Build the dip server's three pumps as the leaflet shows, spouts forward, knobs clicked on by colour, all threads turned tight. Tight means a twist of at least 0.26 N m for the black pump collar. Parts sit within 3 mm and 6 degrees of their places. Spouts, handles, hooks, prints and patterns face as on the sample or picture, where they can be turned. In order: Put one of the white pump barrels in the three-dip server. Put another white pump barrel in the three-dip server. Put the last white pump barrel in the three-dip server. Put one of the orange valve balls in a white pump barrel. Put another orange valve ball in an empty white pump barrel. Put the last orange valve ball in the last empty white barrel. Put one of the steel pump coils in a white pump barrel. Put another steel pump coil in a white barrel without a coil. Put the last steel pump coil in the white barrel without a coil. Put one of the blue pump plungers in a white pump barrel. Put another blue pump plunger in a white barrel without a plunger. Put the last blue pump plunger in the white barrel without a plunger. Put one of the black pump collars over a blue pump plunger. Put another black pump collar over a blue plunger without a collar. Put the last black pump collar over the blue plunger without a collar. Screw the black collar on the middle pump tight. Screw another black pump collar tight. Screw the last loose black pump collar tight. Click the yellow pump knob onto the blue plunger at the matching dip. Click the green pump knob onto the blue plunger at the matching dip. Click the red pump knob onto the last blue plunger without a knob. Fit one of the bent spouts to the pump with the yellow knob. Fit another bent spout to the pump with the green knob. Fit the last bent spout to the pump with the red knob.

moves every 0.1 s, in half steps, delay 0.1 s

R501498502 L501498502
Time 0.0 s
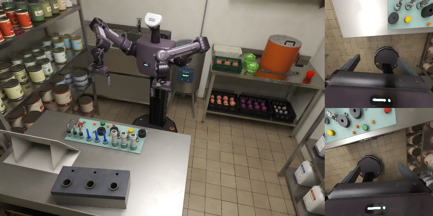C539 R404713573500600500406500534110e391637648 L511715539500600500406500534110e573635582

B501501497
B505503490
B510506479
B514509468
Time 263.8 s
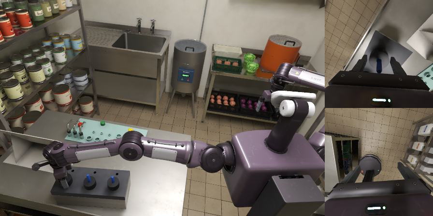C539 R666693490500600500600500507110e708617427 L398739395501600500465500594068e482659384

hold
hold
L504496499501500502483
hold
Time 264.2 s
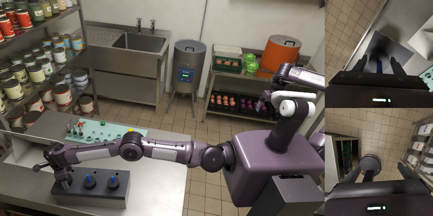C539 R666693490500600500600500507110e708617427 L398741394500600500465500594068e482660384

L506496498500500500500
hold
hold
hold
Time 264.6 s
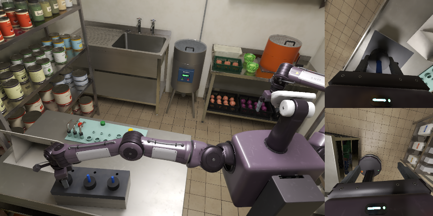C539 R666693490500600500600500507110e708617427 L398741395500600500465500594056e482659384

hold
L505496496500500500493
L505496496500500500504
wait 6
L503498497500508500500
L503498497500516500500
L503498497500520500500
L503498497500528500500
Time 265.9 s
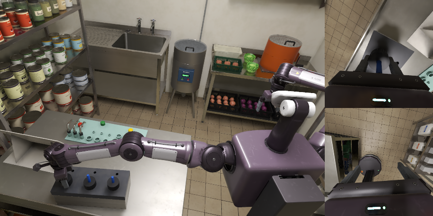C539 R667693490500600500600500507110e708617427 L398741395500600500470500595056e482660384

L503498497500546500500
L503498497500562500500
L503498497500560500500
L503498497500546500513
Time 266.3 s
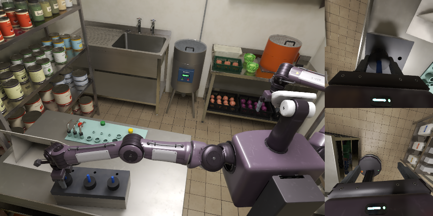C539 R666693490500600500600500507110e708617427 L398741395500600500503500600056e482663383

L503498497500526500500
hold
hold
L506498498
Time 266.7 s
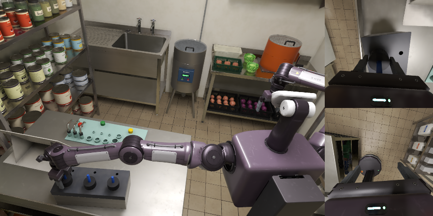C539 R666693490500600500600500507110e708617427 L398741394500600500524500597069e482664383

hold
hold
hold
hold
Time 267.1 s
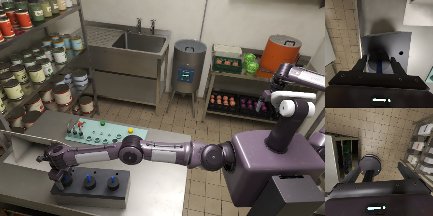C539 R666693490500600500600500507110e708617427 L398741394500600500524500597069e482664383

hold
L504496499500474500500
L504496499500444500500
L504496499501418502500
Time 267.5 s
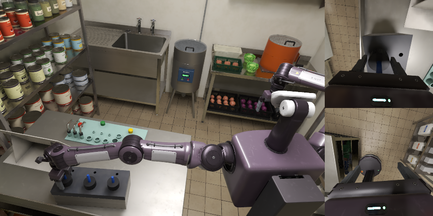C539 R666693490500600500600500507110e708617427 L398741395501600500510500599069e482663383

L505494496499402503500
L505494496500396500500
L504496499500394500500
L505498496500394500500
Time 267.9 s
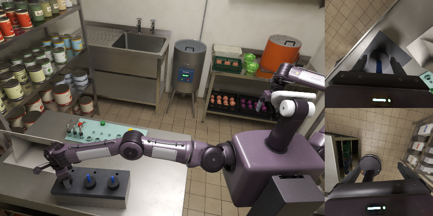C539 R666693490500600500600500507110e708617427 L398741395500600500440500580069e482659385

L504496499500394500500
L504496499500394500500
L505498496500394500500
L505496496501394502500
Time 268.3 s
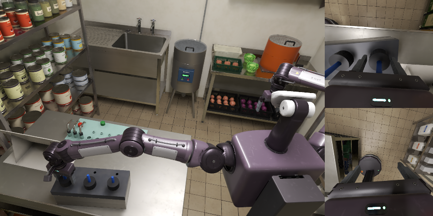C539 R666693490500600500600500507110e708617427 L398741395501600500401501511069e483656386

L504496499499394503500
L503496497498396501500
L505498496500396500500
L503498497500394500500
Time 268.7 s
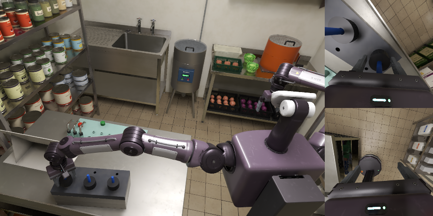C539 R666693490500600500600500507110e708617427 L398741395500600500423500436069e483655386

L503498497500394500500
L503498497500394500500
L503496497500394500500
L505496496500394500500
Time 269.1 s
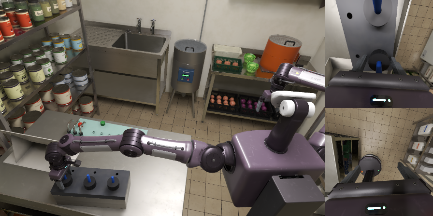C539 R666693490500600500600500507110e708617427 L398741395500600501494501400069e483658387

L506496498500394500500
L506496498500394500500
L505498496500396500500
L503498497500394500500e501502502
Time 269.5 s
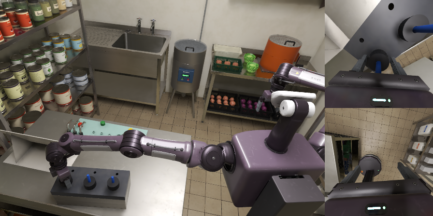C539 R666693490500600500600500507110e708617427 L398741395500600501569500427069e482661388

L503498497500394500500
L506496498500394500500e501498502
L505496496500394500500
L504496499500394500500e503494501
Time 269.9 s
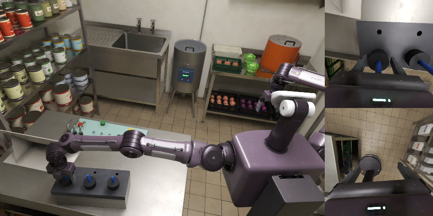C539 R666693490500600500600500507110e708617427 L398741394500600500600500500069e482661388

L503498497500394500500
L506496498500394500500
L505498496500394500500e500498500
L504498499500394500500
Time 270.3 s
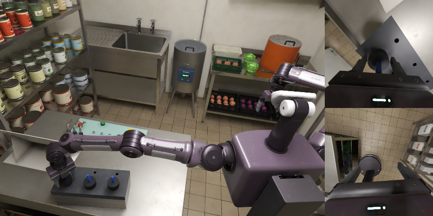C539 R666693490500600500600500507110e708617427 L398741394500600500569500572069e482661388

L504496499500396500500
L505496496500410500500
L505498496500432500500
L505498496500462500500
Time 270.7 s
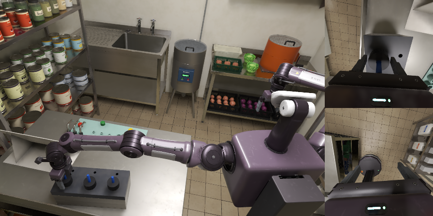C539 R666693490500600500600500507110e708617427 L398741394500600499504501600069e483662388

hold
L504496499
L504496499501500502482
hold
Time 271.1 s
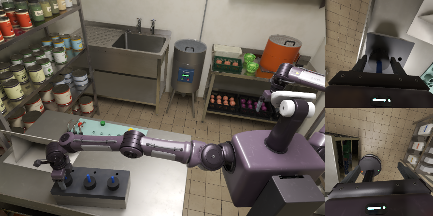C539 R666693490500600500600500507110e708617427 L398741394500600499494501600069e482662389

hold
hold
hold
hold
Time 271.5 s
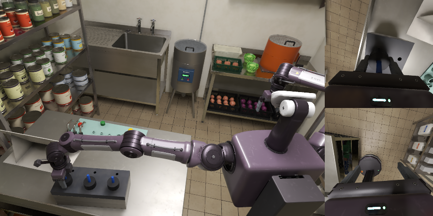C539 R666693490500600500600500507110e708617427 L398741395500600500493500600055e483662388

hold
L505498496500500500494
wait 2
L504498499500528500500
L504498499500558500500
L504498499500582500500
L504498499500598500500e501484496
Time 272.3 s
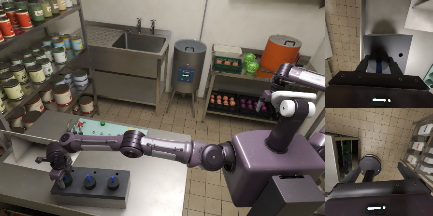C539 R666693490500600500600500507110e708617427 L398741394500600500523500597055e483661388

L504498499500604500500
L504498499500606500500
L504498499500606500500
L506498498500606500500
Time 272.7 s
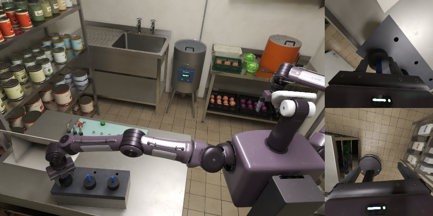C539 R666693490500600500600500507110e708617427 L398741394499600500585500552055e483658387

L506498500500608500500
L506498500500606500500
L506498500500606500500
L506498500500606500500
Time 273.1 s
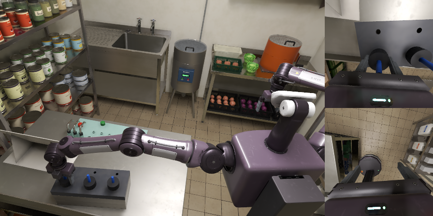C539 R666693490500600500600500507110e708617427 L398741394500600500596500474055e483655386

L508498499500606500500
L508498499500606500500
L508498499500606500500
L508498499500608500500e496524499
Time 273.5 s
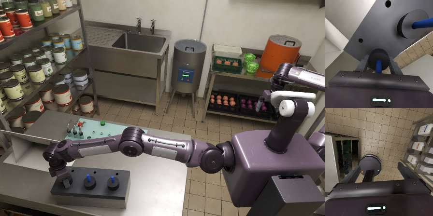C539 R666693490500600500600500507110e708617427 L397741394500600500547500412055e483655385

L508498499500606500500e496530495
L510498497500606500500e498528492
L510498497500606500500e498528492
L510498497500606500500e499518496
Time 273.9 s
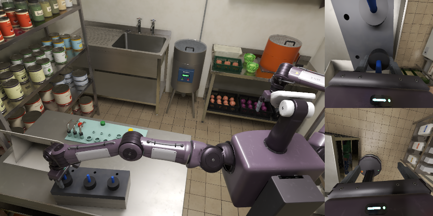C539 R666693490500600500600500507110e708617427 L397741395500600500468500405055e482660384

L510498497500606500500e500508500
L510498497500606500500e502506499
L510498497500606500500e502506499
L509498495500606500500e501500502
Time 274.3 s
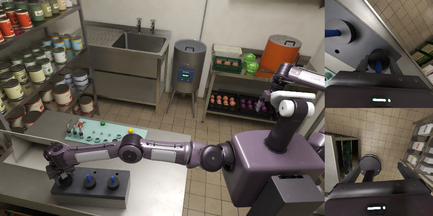C539 R666693490500600500600500507110e708617427 L398741395500600500409500458055e482662384

L507498496500608500500e499498504
L507498496500606500500e499498504
L507498496500606500500e503500501
L507498496500606500500e501500502
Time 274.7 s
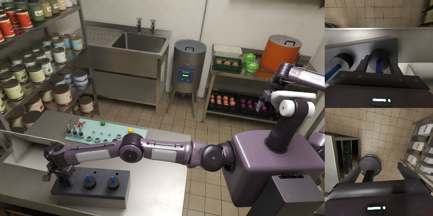C539 R666693490500600500600500507110e708617427 L398741395500600500407500538055e482662384

L507498496500606500500e501500502
L505498496500606500500e499502503
L505498496500606500500e501500502
L505498496500604500500
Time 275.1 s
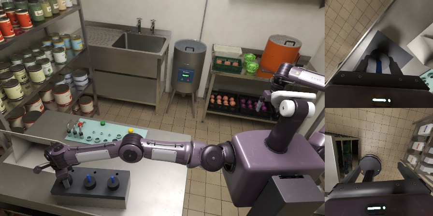C539 R666693490500600500600500507110e708617427 L398741395500600500464500593055e482662384

L505498496500588500500
L505498496500568500513
L505498496500538500500
hold
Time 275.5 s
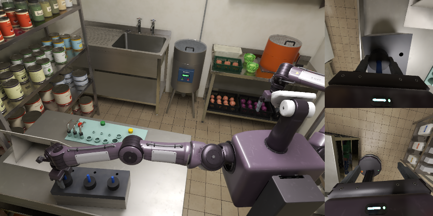C539 R666693490500600500600500507110e708617427 L398741394500600500523500597055e482664383

hold
L504496499
hold
L504496499500500500500
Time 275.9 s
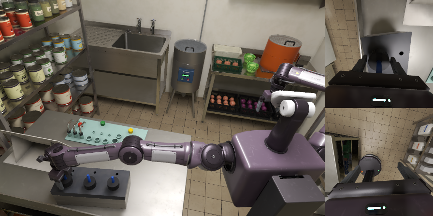C539 R666693490500600500600500507110e708617427 L398741394500600500525500597068e482664383

hold
hold
L505496496500474500500
L505496496500442500500
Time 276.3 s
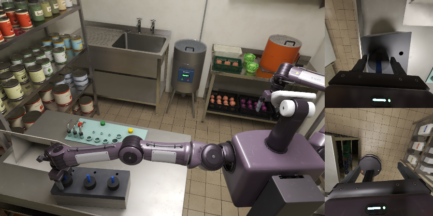C539 R666693490500600500600500507110e708617427 L398741395500600499522501598068e482664383

L504498499500418500500
L504496499501402502500
L506496498501396502500
L505496496500394500500
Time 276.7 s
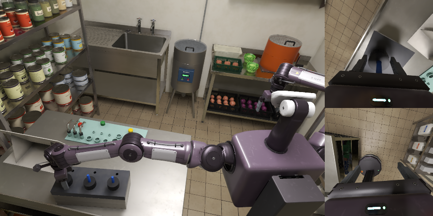C539 R666693490500600500600500507110e708617427 L398741395500600500458500591068e482661384

L504496499500394500500
L504498499500394500500
L503496497500394500500
L505496496500394500500
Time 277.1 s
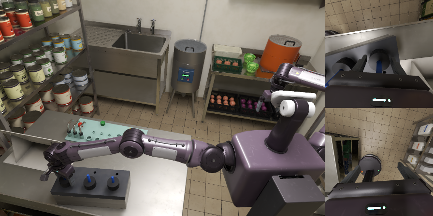C539 R666693490500600500600500507110e708617427 L398741395501600500405501531068e483657385

L506498498500394500500
L504498499499396503500
L503498497498396501500
L503496497500394500500
